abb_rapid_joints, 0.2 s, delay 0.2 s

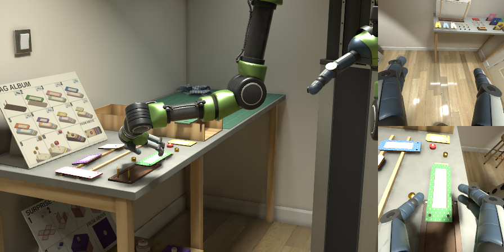R joints 22 3 83 -54 -80 -160, 333 -501 48, -69 -34 -64, -54 83 15, 66, tips 0 -42 146, 12 41 147, -12 41 146. L joints 43 3 142 57 -98 82, 489 418 395, 76 31 -57, 38 -92 1, 126, tips 0 75 145, 12 -74 147, -12 -74 147. Torso joints 696. Base. Camera 1221 942 547, -57 -78 -24, -81 59 0
T_ROB_R: MoveAbsJ [21.7,3.0,82.7,-54.3,-80.2,-160.1], vmax, fine, tool0;
T_ROB_R: g_MoveTo 66.1;
T_ROB_R: Set_thumb [0.0,-42.3,145.6];
T_ROB_R: Set_index [11.5,40.9,146.5];
T_ROB_R: Set_middle [-11.5,40.9,146.3];
T_ROB_L: MoveAbsJ [42.8,2.7,141.7,56.7,-97.5,81.9], vmax, fine, tool0;
T_ROB_L: g_MoveTo 126.1;
T_ROB_L: Set_thumb [0.0,75.2,145.4];
T_ROB_L: Set_index [11.5,-74.1,146.5];
T_ROB_L: Set_middle [-11.5,-74.1,146.5];
Set_torso [695.9];
Set_base [0.0,0.0,0.0];

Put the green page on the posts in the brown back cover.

T_ROB_R: MoveAbsJ [24.3,1.2,83.8,-54.6,-77.8,-160.7], vmax, fine, tool0;
T_ROB_R: g_MoveTo 66.3;
T_ROB_R: Set_thumb [0.0,-42.6,145.6];
T_ROB_R: Set_index [11.5,40.8,146.6];
T_ROB_R: Set_middle [-11.5,41.5,146.3];
T_ROB_L: MoveAbsJ [42.8,2.7,141.6,56.6,-97.5,81.9], vmax, fine, tool0;
Set_base [0.1,0.0,0.0];
